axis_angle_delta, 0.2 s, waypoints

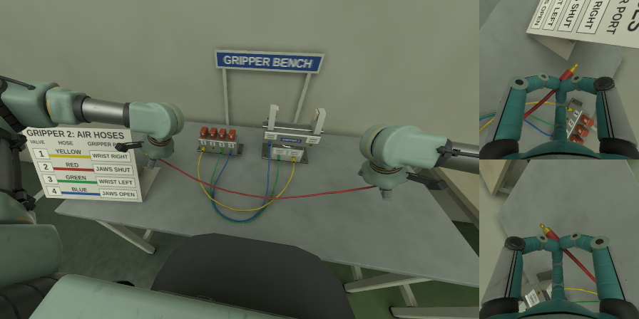R 443 -370 207, 24 -52 -82, -34 75 -57, 2, tips 0 -8 130, 9 2 134, -9 2 135. L 448 366 206, 20 53 -82, 30 77 57, 2, tips 0 9 130, 9 -2 134, -9 -1 134. Base. Camera 105 11 612, 68 10 -73, 15 -99 0

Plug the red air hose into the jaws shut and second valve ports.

right position: 1.3 1.2 0.0; rotation: 0.15 0.22 0.96 6.9; gripper: 0.0; thumb: 0.0 0.2 -0.1; index: -1.2 -0.4 -0.9; middle: 1.3 -0.4 -0.9
left position: 1.1 -0.8 0.0; rotation: -0.18 0.23 -0.96 7.1; gripper: 0.0; thumb: 0.0 -0.2 -0.1; index: -1.3 0.4 -0.9; middle: 1.3 0.3 -0.8
base: 0.0 0.1 0.0
